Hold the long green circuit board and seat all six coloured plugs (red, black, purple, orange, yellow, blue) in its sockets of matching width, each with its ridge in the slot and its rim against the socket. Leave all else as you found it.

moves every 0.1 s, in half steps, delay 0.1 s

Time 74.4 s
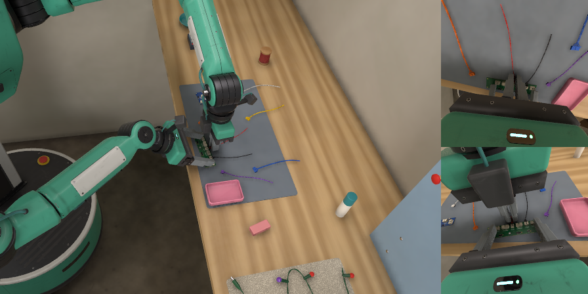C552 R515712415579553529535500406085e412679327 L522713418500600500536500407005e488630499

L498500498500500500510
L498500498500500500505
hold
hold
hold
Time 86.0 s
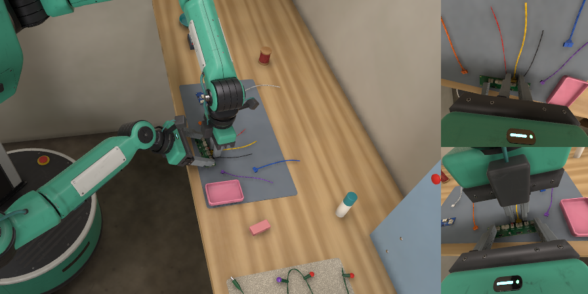C552 R515712415579553529535500406085e412679327 L523712414500600500535500406017e488630495

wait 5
L500496500
L500494500500500500507
L505492503
L509492504
L507494503
L502498500
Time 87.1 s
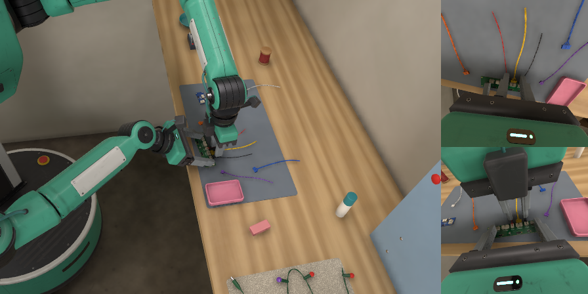C552 R515712415579553529535500406085e412679327 L524711414500600500535500406024e488630496

hold
hold
L498500498500500500482
hold
hold
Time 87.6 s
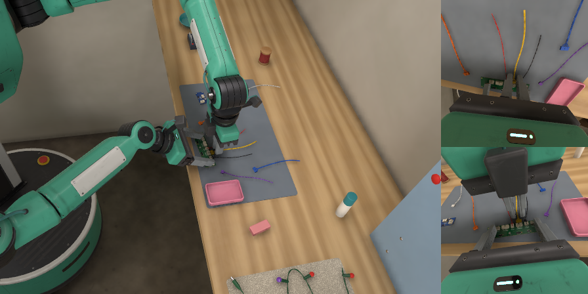C552 R515712415579553529535500406085e412679327 L524711414500600500535500406001e488630495

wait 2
L500504500
L500508500
L498510498
L498508498
L496504499
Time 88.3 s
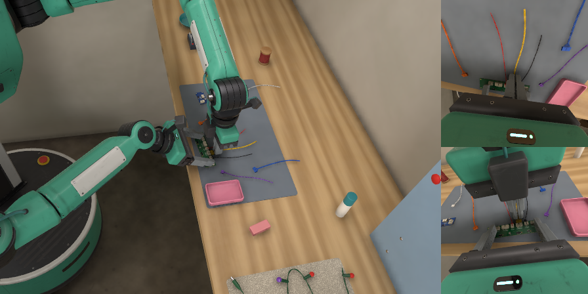C552 R515712415579553529535500406085e412679327 L524713414500600500535500406002e489631495

L494502499
L493500497
L491498498500500500500
L491498498
L491498498
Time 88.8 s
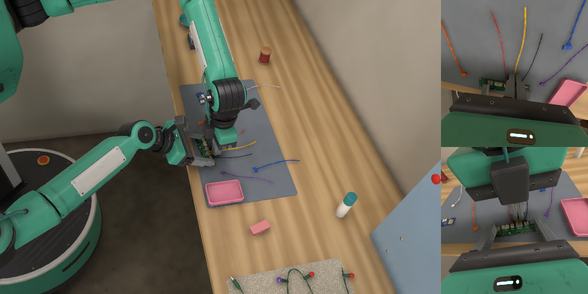C552 R515712415579553529535500406085e412679327 L524713414500600500535500406002e488631495

L489498498
L487498497
L487500497
L485504495
L485504495
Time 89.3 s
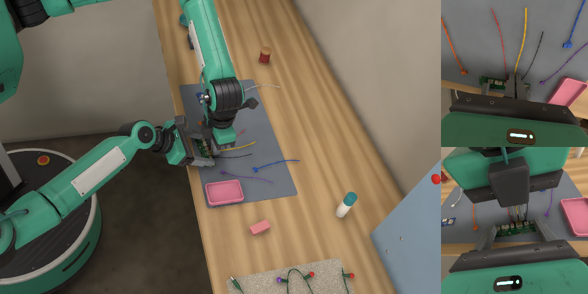C552 R515712415579553529535500406085e412679327 L523713414501600500536499407002e488630495

L482506494
L480506494
L480508494
hold
hold
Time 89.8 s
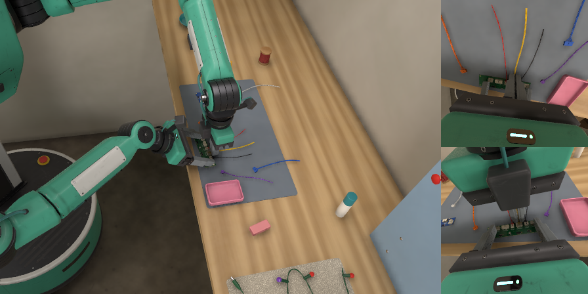C552 R515712415579553529535500406085e412679327 L522713413502600500536499407002e488630495

L491504498
L498502500
L505496503
L509490504500500502524
L507486503
L504486501
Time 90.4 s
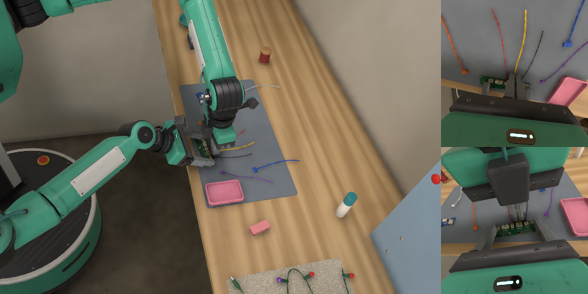C552 R515712415579553529535500406085e412679327 L523711414500600500535500406002e488630495

hold
L500496500
hold
hold
hold
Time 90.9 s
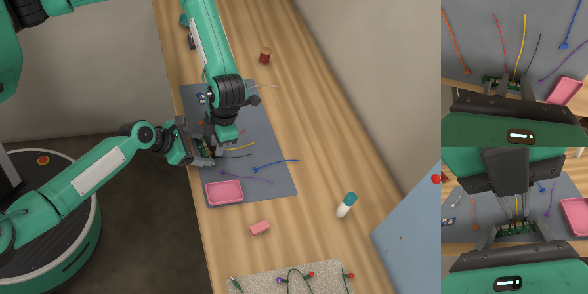C552 R515712415579553529535500406085e412679327 L524710414500600500535500407026e488630496

hold
L516492490500498500504
L536486480500494500500
L557488469500492500500e509502447
L572494464500490500500e511508430
L577502460500490500500
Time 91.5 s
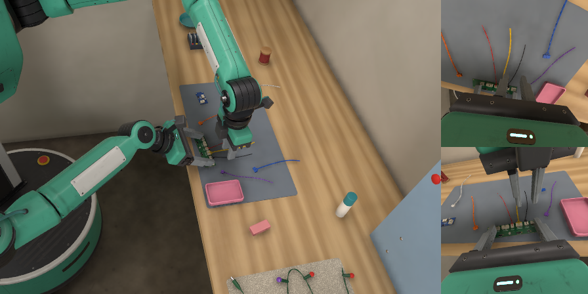C552 R515712415579553529535500406085e412679327 L536708408499600500541500409026e490630485

L575506461500490498500
L561506468500490498500
L542504476
L522502489500496498500
L507500496
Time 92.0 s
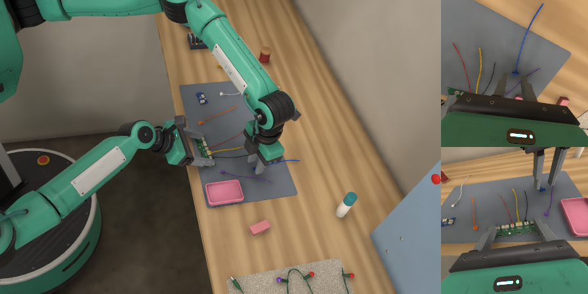C552 R515712415579553529535500406085e412679327 L550709401499600500547500412030e491636471

hold
hold
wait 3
L505510505500500500494
L510520508
L508520507500500500494
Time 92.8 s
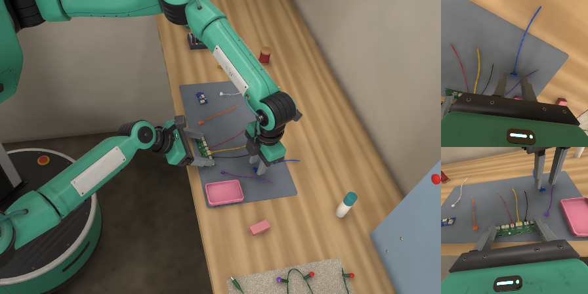C552 R515712415579553529535500406085e412679327 L551710401500600500547500412026e491636470

L502514502
hold
hold
L498498500500500500494
hold
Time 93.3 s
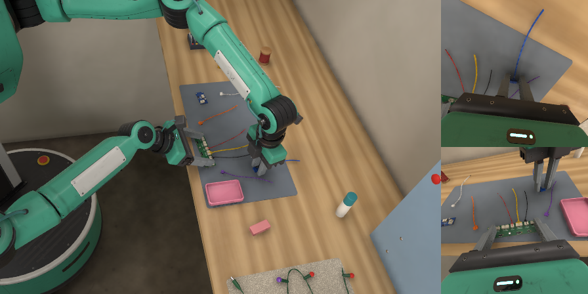C552 R515712415579553529535500406085e412679327 L552713402500600500547500412016e492638470

L498500500500500500494
hold
hold
hold
L491484514
L483472533500498500500
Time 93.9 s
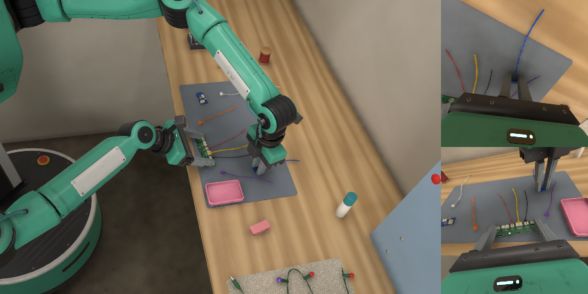C552 R515712415579553529535500406085e412679327 L551712403500600500547500412015e492637472

L471476556500494500500
L460488570500490500500
L456494579500488500500
L453496576500488502500e485484581
L440502552502492502500e485486563
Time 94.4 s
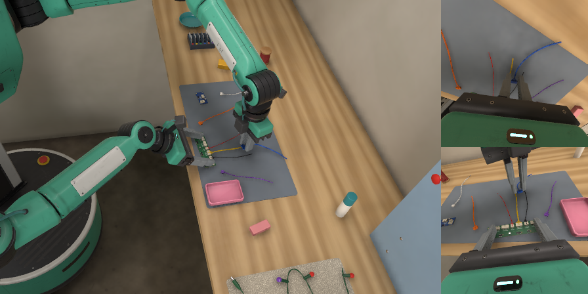C552 R515712415579553529535500406085e412679327 L541709422501600499555499416015e489631496

L428506524502496502500e487490544
L426510498500502502500
L433510484500508502500
L451506484500520502500
L469504490500528500500
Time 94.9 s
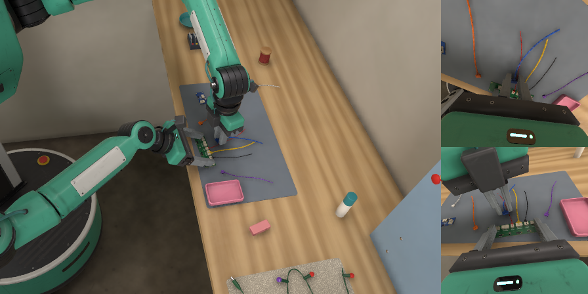C552 R515712415579553529535500406085e412679327 L524711422500600500550500413015e486630503

L482502494500526500500
L489502494500520500500
L493500497500512500500
L496500499
hold
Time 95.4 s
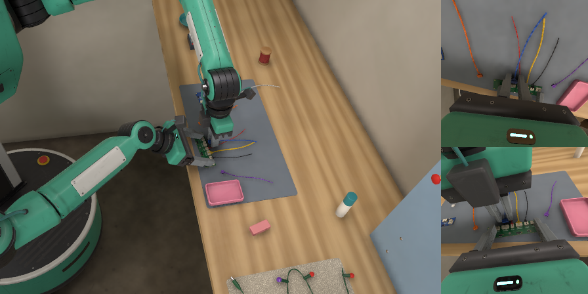C552 R515712415579553529535500406085e412679327 L521712422500600500536500407015e486630503

L498500498
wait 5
L496500501500500500490
L494502501
L496502501
L496502499
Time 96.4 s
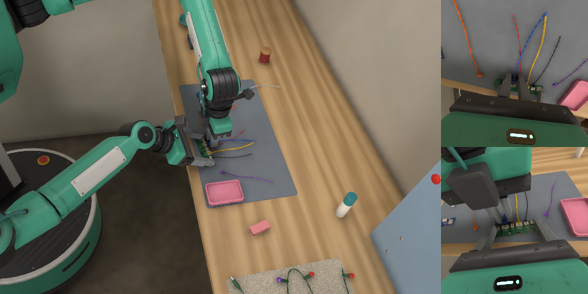C552 R515712415579553529535500406085e412679327 L520713422500600500536500407015e486630503

hold
L498500498500500500510
L498500498500500500504
hold
hold
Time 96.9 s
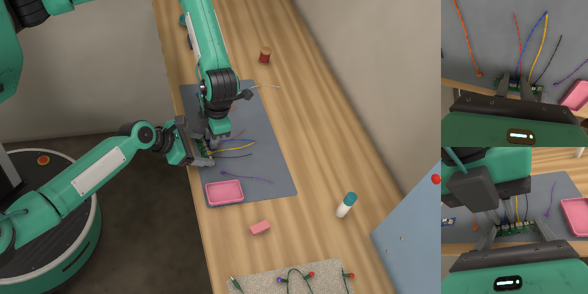C552 R515712415579553529535500406085e412679327 L520713421500600500536500407019e486630503

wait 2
L500498500
L500494500
L502490502500500500507
L507490503
L509492504
hold
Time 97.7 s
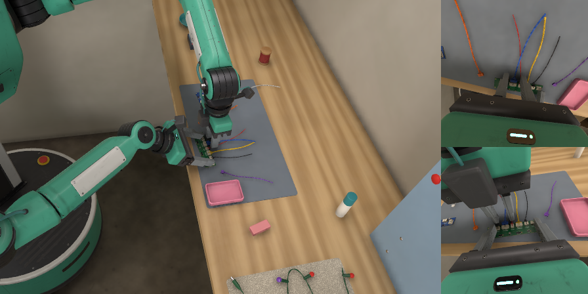C552 R515712415579553529535500406085e412679327 L521711422500600500536500407026e486630504

L502498500
hold
hold
L498498498500500500480
hold
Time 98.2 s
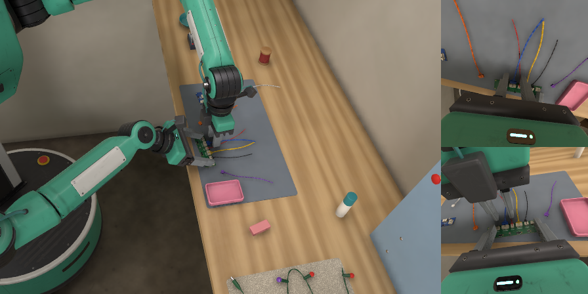C552 R515712415579553529535500406085e412679327 L522711422500600500536500407024e486630504

hold
hold
L500500500
L500504500
L498510500
L498510500
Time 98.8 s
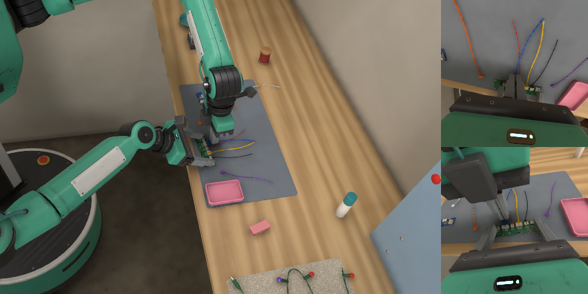C552 R515712415579553529535500406085e412679327 L522712422500600500536500407002e486631504

L498506500
L496504499
L493502497
L493498497
L493498497
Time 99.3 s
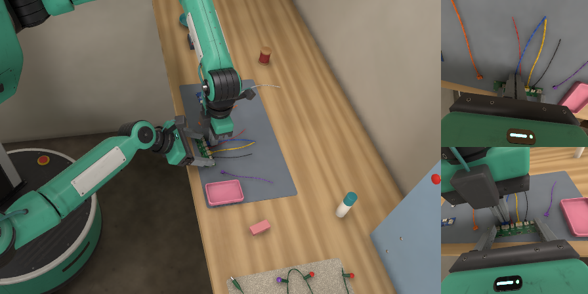C552 R515712415579553529535500406085e412679327 L521713422500600500536500407002e486631503

L493496497
L493496497
L491496496
L489498496
L489500494
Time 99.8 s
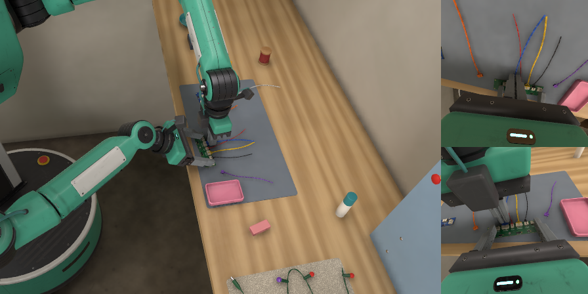C552 R515712415579553529535500406085e412679327 L520713422501600500536500407002e486631504

L487502495
L485504495
L484506493
L482506494
hold
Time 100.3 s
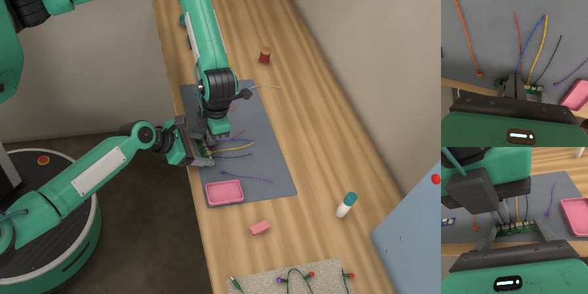C552 R515712415579553529535500406085e412679326 L520713421502600500536500407002e486630503

hold
hold
L493504497
L500500500
L507494503e501498496
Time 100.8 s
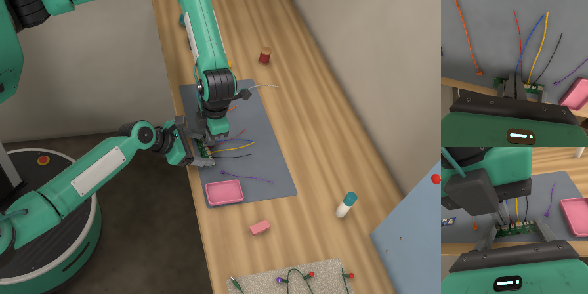C552 R515712415579553530535500406085e412679327 L519713421501600500536500407002e486631503

L511488504498500502526e500494498
L509486502
L504486501
hold
hold
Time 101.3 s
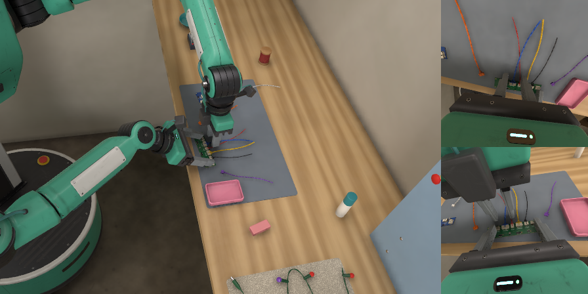C552 R515712415579553530535500406085e412679327 L521710422500600500536500407028e486629504

L498500500
hold
L500498498500502500496
L503492485500510500500
L506488470500520500500
L511488459500530500500
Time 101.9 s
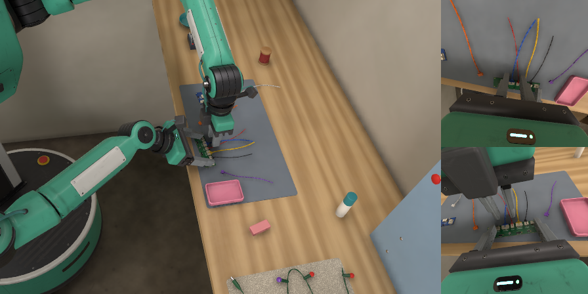C552 R515712415579553529535500406085e412679327 L522709419500600500528500404024e487629501

L514490452500536500500
L513496448500538498500
L513502446500538498500
L513504448500538500500
L513504450498536500500
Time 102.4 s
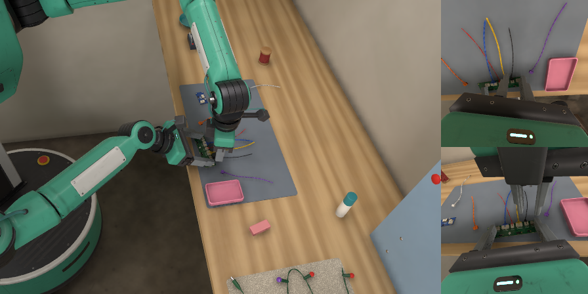C552 R515712415579553529535500406085e412679327 L526708406500600500497500400024e489630490

L511502459498530498500
L508502470500524498500
L504500483500514498500
hold
L500498498
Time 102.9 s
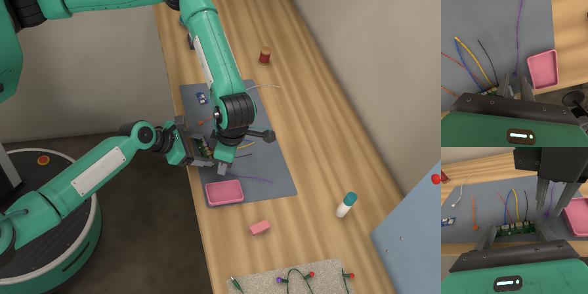C552 R515712415579553529535500406085e412679327 L528709398500600500475500403024e491632480

hold
hold
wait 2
L508510498500500500494
L513520495
L511520495e502508481
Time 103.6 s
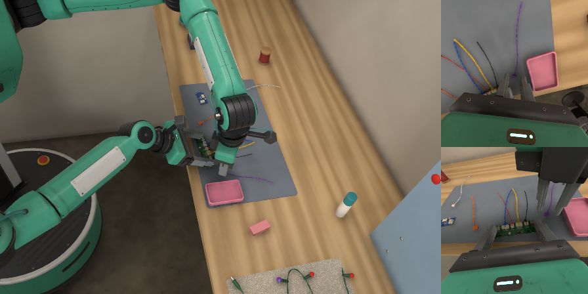C552 R515712415579553529535500406085e412679327 L530711397500600500475500403018e491634479

L503514497500500500497
L500506500
hold
hold
L498498498500500500495
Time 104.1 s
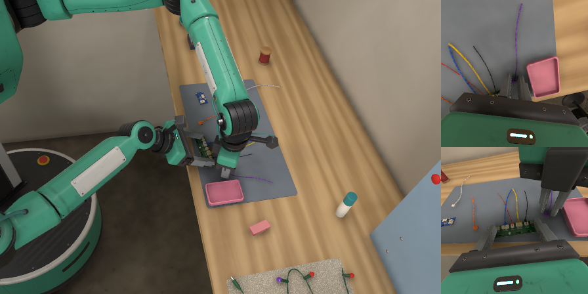C552 R515712415579553529535500406085e412679327 L531713397500600500475500403015e491634478

hold
L500500500500500500497
L500500500
hold
hold
L503482514500496500500
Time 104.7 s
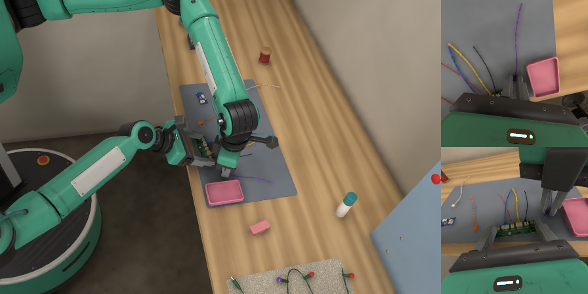C552 R515712415579553529535500406085e412679327 L531713397500600500475500403009e491634478

L508468529500490500500
L513474542500480500500
L517490549500470500500
L520496553502464502500
L518496553502462502500
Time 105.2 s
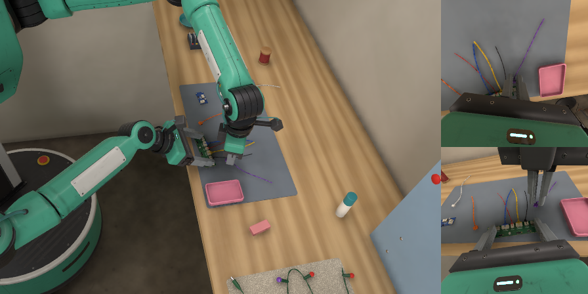C552 R515712415579553529535500406085e412679327 L534708407500600500493500400009e490632487

L516496552500462500500
L514498554500464500500
L514498554502464500500
L512498555502464500500
L510498555502464500500
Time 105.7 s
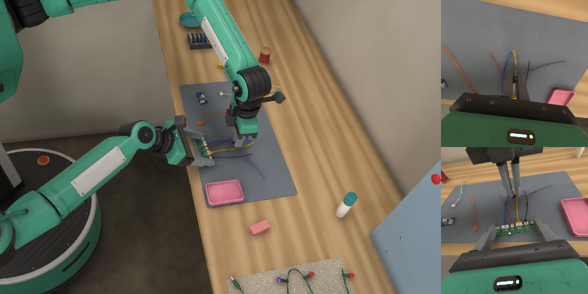C552 R515712415579553529535500406085e412679327 L538708422500600500528500404009e488632499

L508500556502462500500e491496533
L500502547500462500500e489494533
L484502536500466500500
L455508508502476502500
L434512480
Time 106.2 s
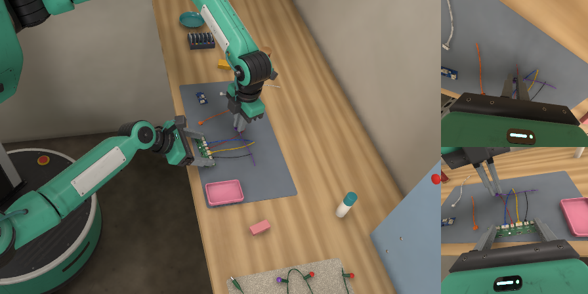C552 R515712415579553529535500406085e412679327 L537709435500600500559500419009e485631508

L429512467500504500500
L440510468500514500500
L456506475500526500500
L469504480498534500500
L479502488498530502500
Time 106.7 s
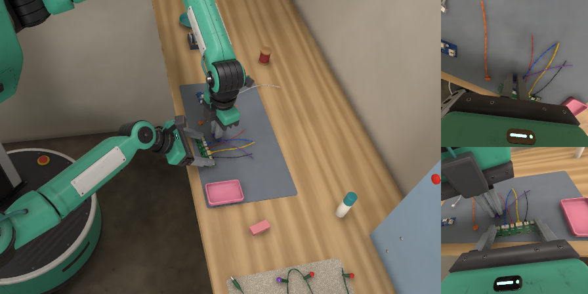C552 R515712415579553529535500406085e412679327 L523712428500600501552500414009e485630508

L487502495500522500500
L491502498500512500500
L496500499
hold
L498498498500500500500
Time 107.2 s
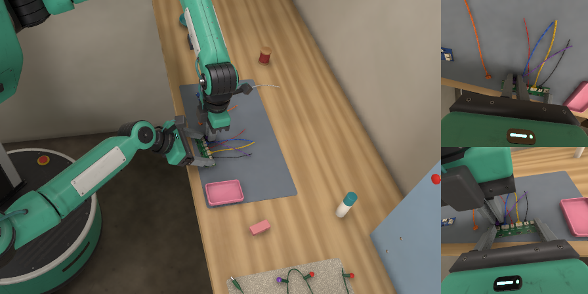C552 R515712415579553529535500406085e412679327 L519712426500600500536500407009e485631508

hold
hold
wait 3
L498500502500500500495
L497500505
L495500503
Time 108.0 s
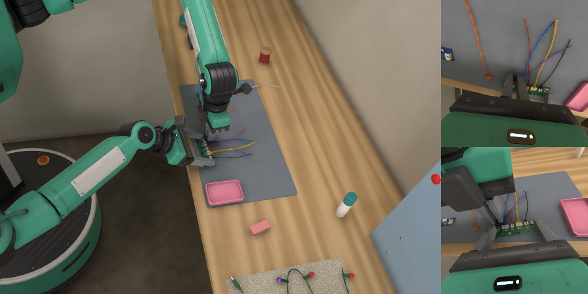C552 R515712415579553529535500406085e412679327 L519712426500600500536500407009e485631508

hold
L499500496
L499500494
hold
L498500498500500500510
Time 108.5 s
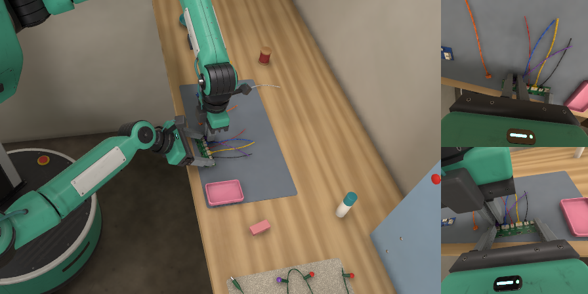C552 R515712415579553529535500406085e412679327 L519713426500600500536500407009e485631508

L498500500500500500504e501494494
hold
L500498498
hold
hold
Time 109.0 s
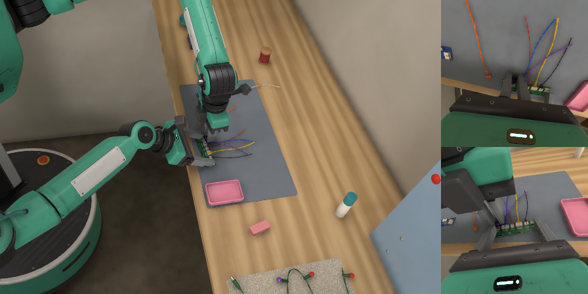C552 R515712415579553529535500406085e412679327 L519713426500600500536500407013e485630507

hold
hold
hold
L498496500
L500492500500500500507
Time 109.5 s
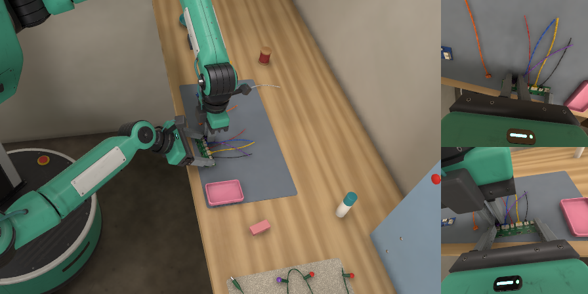C552 R515712415579553529535500406085e412679327 L519713426500600500536500407013e485630508

L504490501
L509492502
L507496503
hold
L500498500
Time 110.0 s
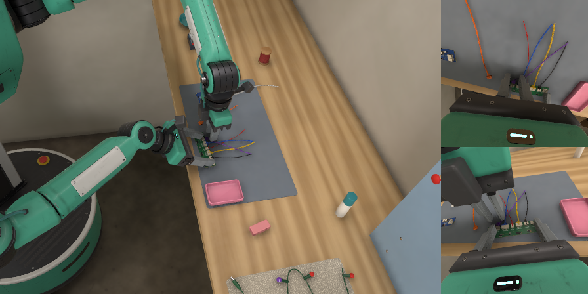C552 R515712415579553529535500406085e412679327 L520711427500600500536500407020e485630508

hold
hold
hold
hold
hold
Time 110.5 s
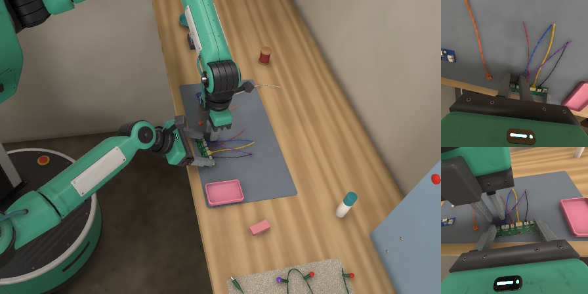C552 R515712415579553529535500406085e412679327 L520711427500600500536500407020e485630508

hold
hold
hold
hold
hold
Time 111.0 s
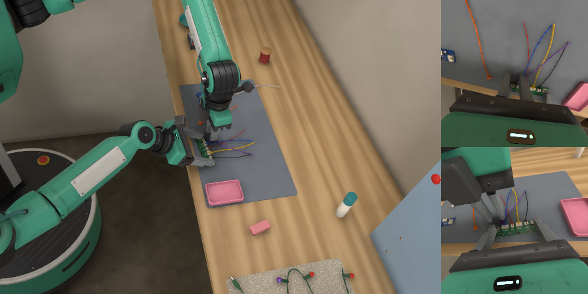C552 R515712415579553529535500406085e412679327 L520711427500600500536500407020e485630508

hold
hold
hold
hold
hold
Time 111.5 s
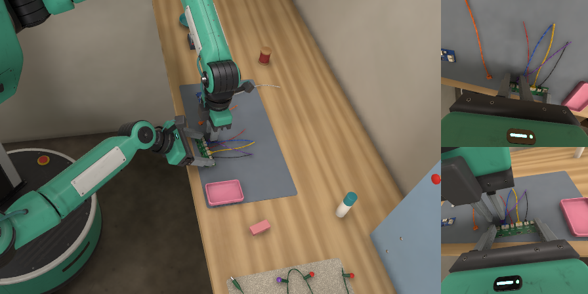C552 R515712415579553529535500406085e412679327 L520711427500600500536500407020e485630508

hold
hold
hold
hold
hold
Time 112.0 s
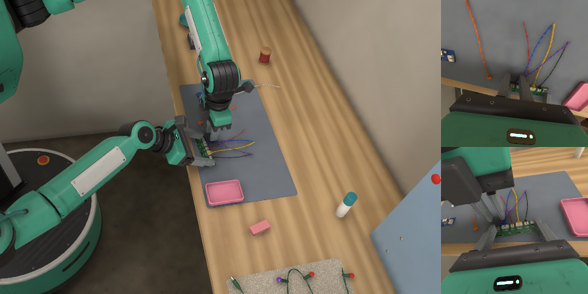C552 R515712415579553529535500406085e412679327 L520711427500600500536500407020e485630508

hold
hold
hold
hold
hold
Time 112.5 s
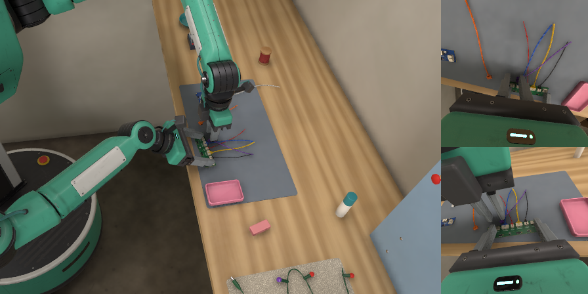C552 R515712415579553529535500406085e412679327 L520711427500600500536500407020e485630508

hold
hold
hold
hold
hold
